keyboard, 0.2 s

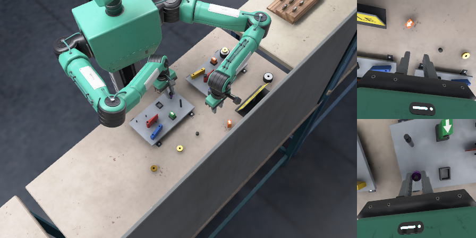R -125 1493 949, 19 97 -18, -71 1 -71, 21. L 93 1413 818, 0 100 0, -71 0 -70, 30. Camera 2420, -5 88 48, 100 6 0

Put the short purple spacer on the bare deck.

R> f1 x4
